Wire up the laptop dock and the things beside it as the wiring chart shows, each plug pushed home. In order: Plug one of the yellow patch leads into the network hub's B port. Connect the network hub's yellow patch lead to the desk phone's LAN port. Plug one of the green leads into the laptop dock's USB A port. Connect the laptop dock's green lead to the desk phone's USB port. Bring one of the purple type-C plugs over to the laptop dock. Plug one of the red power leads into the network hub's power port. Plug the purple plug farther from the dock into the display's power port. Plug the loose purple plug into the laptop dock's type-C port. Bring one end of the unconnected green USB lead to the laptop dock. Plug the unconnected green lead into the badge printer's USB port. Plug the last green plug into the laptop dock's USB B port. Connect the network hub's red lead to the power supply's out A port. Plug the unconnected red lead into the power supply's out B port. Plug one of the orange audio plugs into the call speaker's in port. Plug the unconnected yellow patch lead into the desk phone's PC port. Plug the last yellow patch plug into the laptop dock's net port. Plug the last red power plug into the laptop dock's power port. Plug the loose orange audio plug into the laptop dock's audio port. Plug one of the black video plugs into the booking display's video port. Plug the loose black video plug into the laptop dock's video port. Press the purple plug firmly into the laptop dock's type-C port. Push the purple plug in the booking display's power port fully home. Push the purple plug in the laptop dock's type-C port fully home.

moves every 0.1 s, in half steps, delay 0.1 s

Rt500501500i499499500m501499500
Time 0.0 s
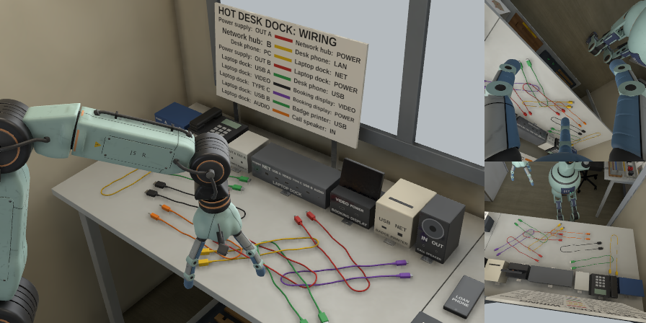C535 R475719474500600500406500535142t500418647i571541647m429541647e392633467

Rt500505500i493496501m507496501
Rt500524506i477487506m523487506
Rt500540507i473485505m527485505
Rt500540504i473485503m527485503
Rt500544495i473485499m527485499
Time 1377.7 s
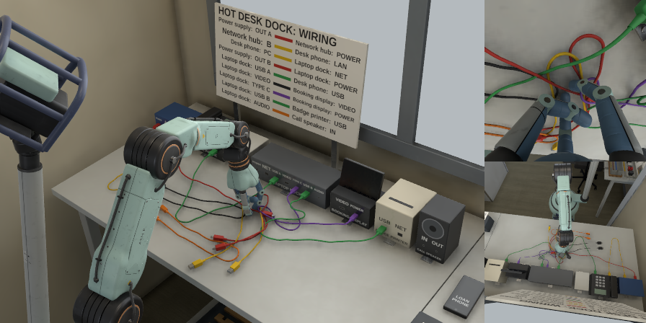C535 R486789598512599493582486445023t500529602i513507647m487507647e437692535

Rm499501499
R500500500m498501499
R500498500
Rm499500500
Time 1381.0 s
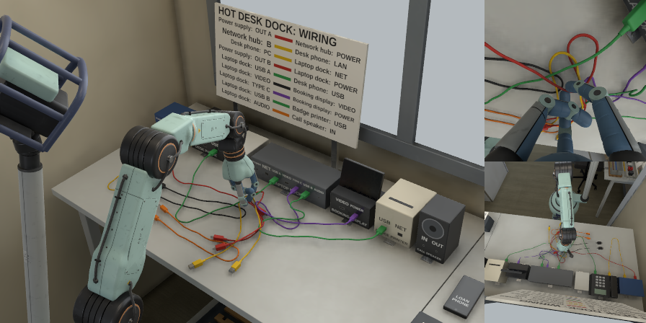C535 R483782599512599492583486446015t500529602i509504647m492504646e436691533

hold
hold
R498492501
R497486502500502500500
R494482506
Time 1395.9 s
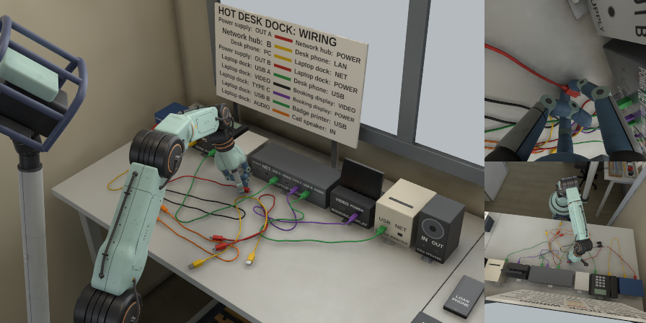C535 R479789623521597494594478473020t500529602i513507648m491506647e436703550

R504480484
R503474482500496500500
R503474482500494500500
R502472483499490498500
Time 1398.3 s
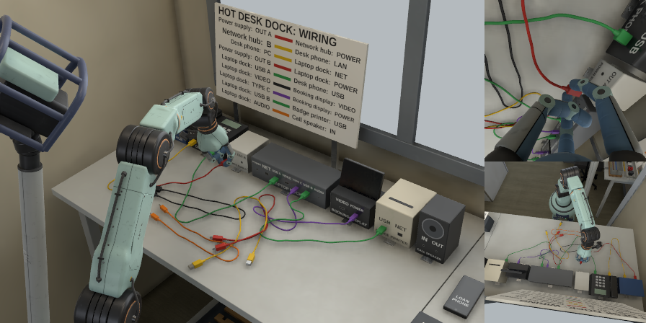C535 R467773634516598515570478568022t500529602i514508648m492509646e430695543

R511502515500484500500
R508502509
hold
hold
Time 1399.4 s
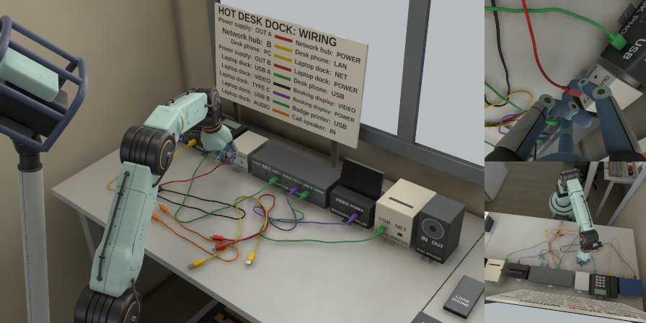C535 R468775637515597518564477574022t500528602i514508648m492509646e432697545

R488518516508500498500
R489520518508500498500
R492520518508500498500
R495520519506500499500
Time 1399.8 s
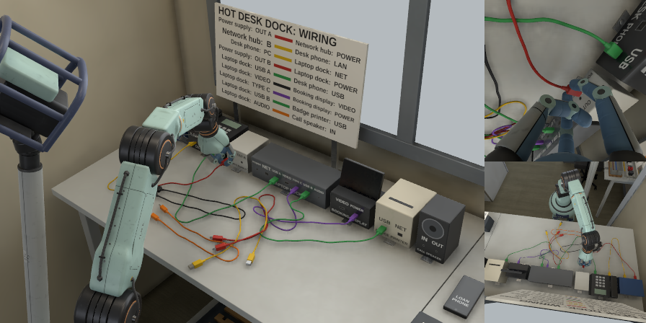C535 R466779641517596523563472572022t500529602i514508648m492509646e431697546

R499516519
R501514518
R503512512
R502506508
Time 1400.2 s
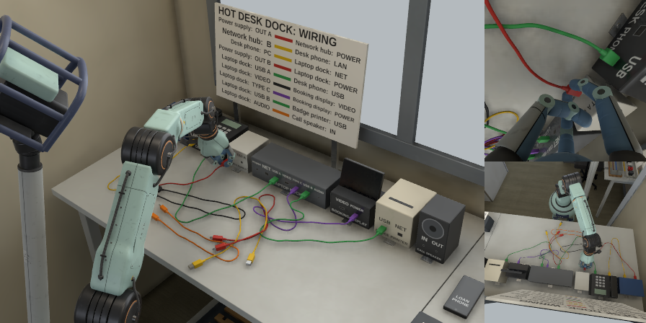C535 R466782645517595525563470572022t500529602i514508648m492509646e431700549

hold
hold
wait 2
R501498502
R504498502
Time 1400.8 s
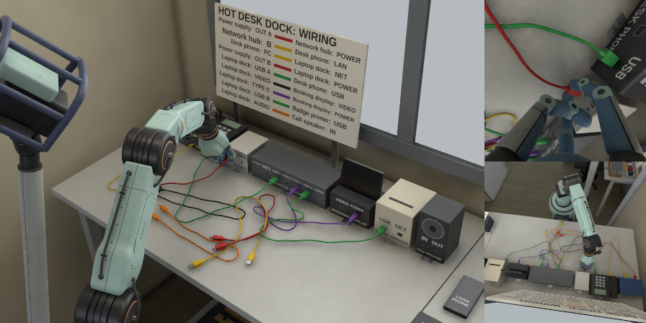C535 R466783645517595525563470572022t500529602i514508648m492509646e431701549

hold
R502500503
hold
R502500503
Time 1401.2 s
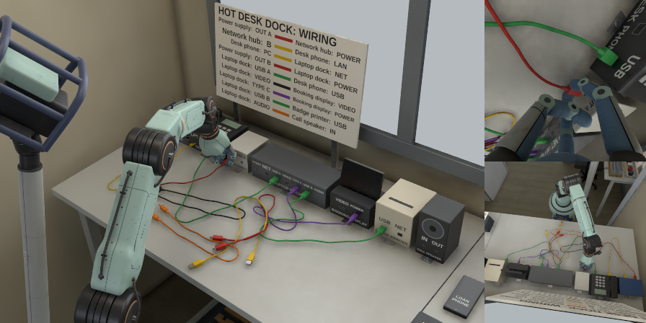C535 R467783646517595525563470572022t500529602i514508648m492509646e432701550

R504498502
R504498502
R502500503
hold
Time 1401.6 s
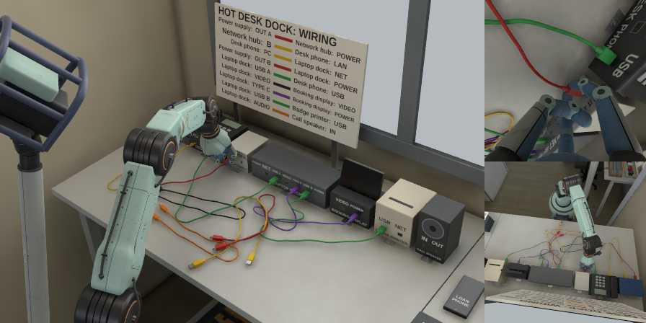C535 R467782647517595525563470572022t500529602i514508648m492509646e432702550

R501500502
hold
hold
hold
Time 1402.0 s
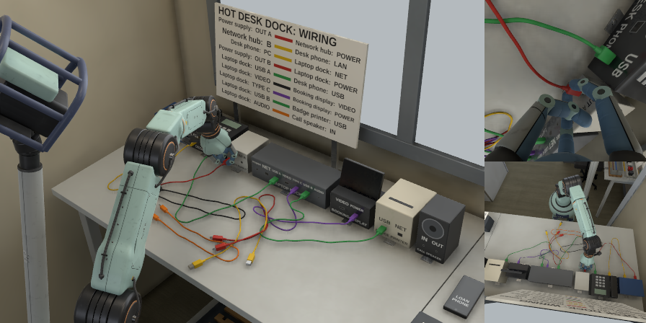C535 R467782647517595525563470572021t500529602i514508648m492509646e432702551

hold
hold
R500500500
hold
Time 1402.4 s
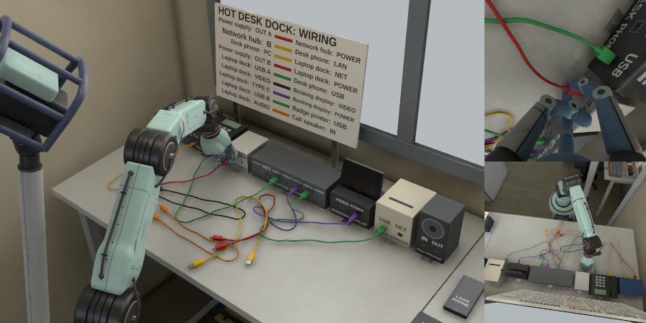C535 R467782647517595525563470572021t500528602i514508648m493508645e432702551

hold
R502500499500496500500
R503500498502492499500
R503500498502492499500
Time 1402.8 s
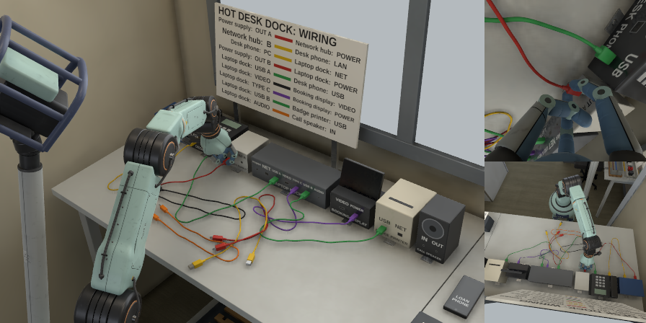C535 R467782647517595525562470572021t500529602i514508648m493508645e432702551

R503500498500492500500
R501500502500500500500
R498500504502508499500
R496500505502512499500
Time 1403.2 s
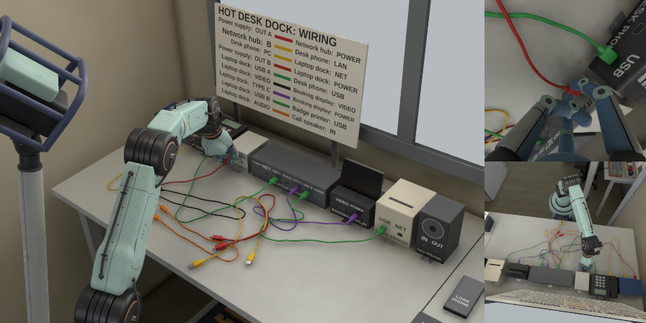C535 R468782647516595526559469574021t500528602i515508648m493508645e432702550

R496500505502512499500
R496500505502512499500
R498500504502510499500
R501500502500502500500
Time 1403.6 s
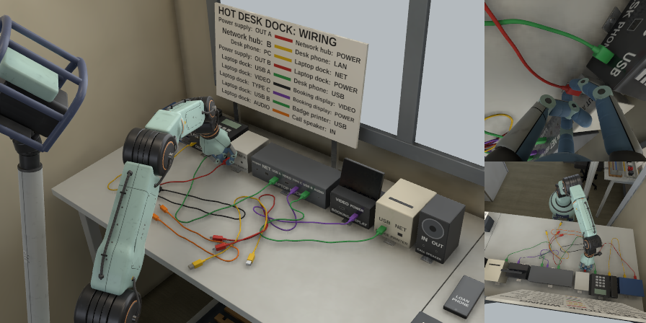C535 R467782647519595526565468568022t500529602i515508648m492508645e431702550

R503500501499492498500
R506500499501488497500
R505500497502488499500
R506500499502488499500
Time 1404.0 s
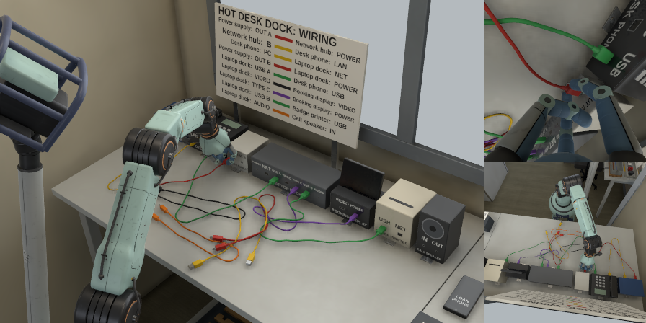C535 R468782647520594527563467570021t500529602i515508648m492508645e432701550

R506500499502488499500
R503500501502498499500
R499500503500508500500
R496500505500510500500
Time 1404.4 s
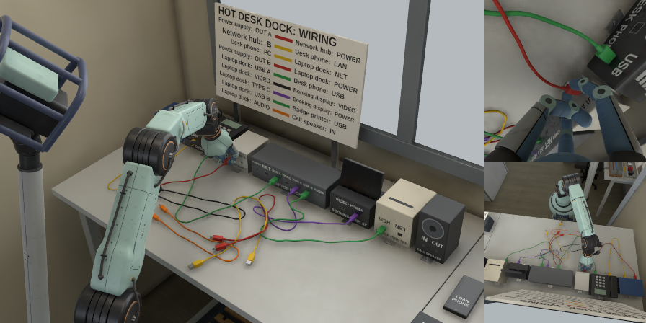C535 R468782647518594529559466574021t500529602i515507648m492508645e432701549

R496500505500512500500
R496502505500512500500
R496502505500510500500
R499500503502502499500
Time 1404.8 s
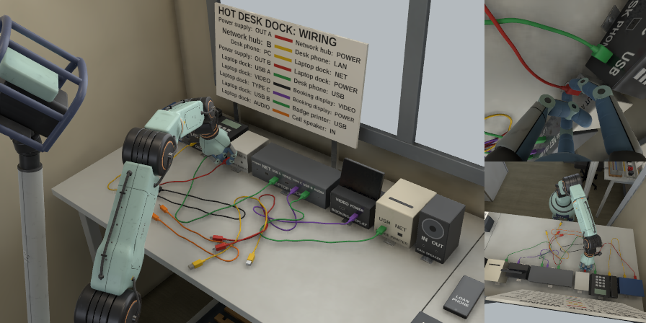C535 R467782648521594527565466568021t500529602i515507648m492508645e431701550

R504500500502492499500
R506500499500488500500
R504500500500490500500
R503500501500496500500
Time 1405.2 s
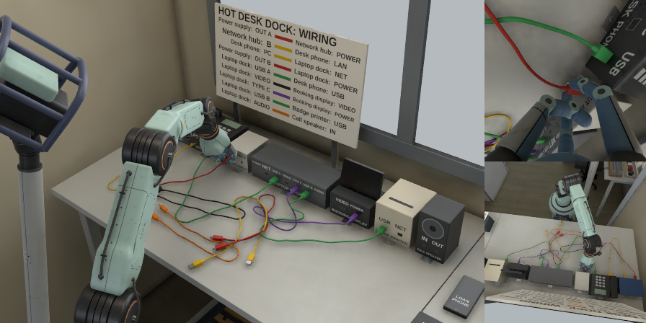C535 R468782648520594528563466570021t500528602i515507648m492508645e431701550

R501500502500502500500
hold
hold
hold
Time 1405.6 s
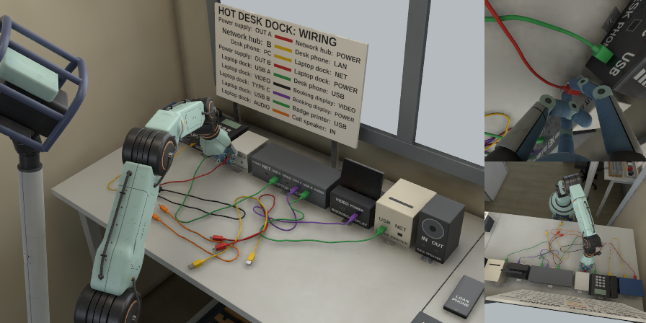C535 R468782648520594528562466571021t500529602i515507648m492508645e432701550

R503502501500496500500
R504502500500492500500
R506500499500492500500
R504500500500492500500
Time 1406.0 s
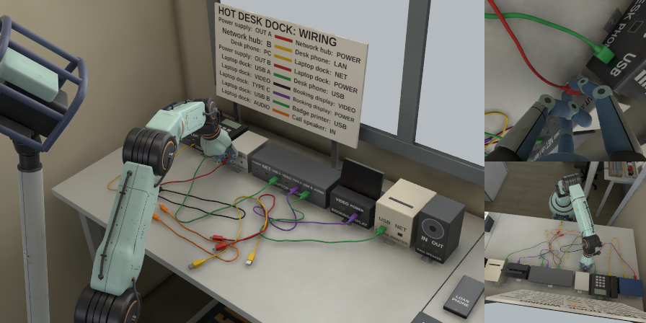C535 R468782647519594529560466573021t500528602i515507648m492508645e432701549

R501502502500500500500
R498502504500508500500
R497500506500512500500
R497500506500512500500
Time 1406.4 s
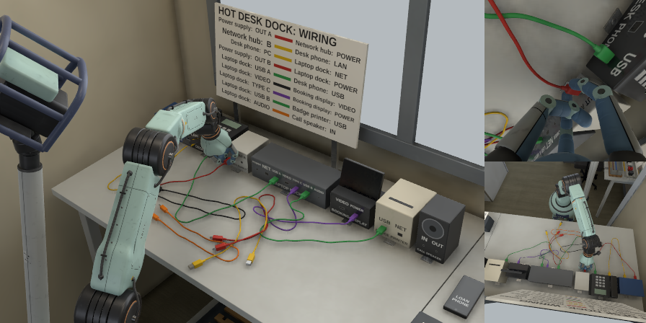C535 R468782647519594528561466572021t500529602i515507648m492508645e432701549

R496502505500512500500
R499500505502512499500
R502500503502502499500
R504500500500492500500
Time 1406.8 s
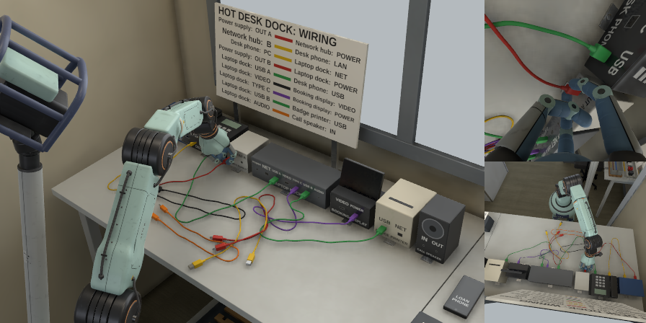C535 R467782648522594527566466566021t500529602i515507648m492507645e431702551

R506500499500488500500
R507500500500488500500
R507500500500488500500
R506502499500490500500
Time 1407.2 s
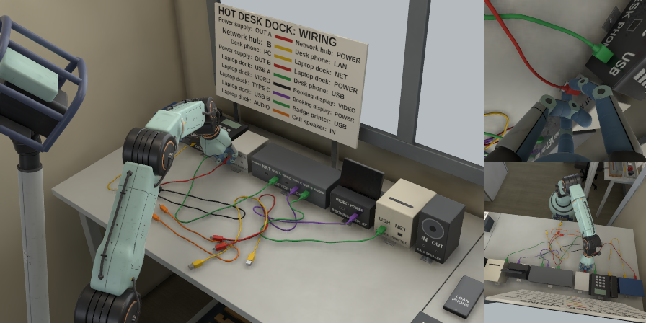C535 R468782648519594528561466572021t500528602i515507648m492507645e432701550

R503502501500498500500
R499500505500508500500
R497500506500512500500
R499502505500512500500
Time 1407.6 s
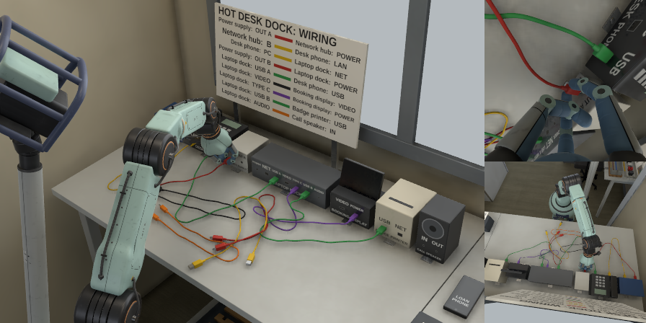C535 R468782648519594528561466571021t500529602i515507648m492507645e432701550

R497502506502512499500
R497500506502510499500
R501500502500502500500
R504500500500492500500
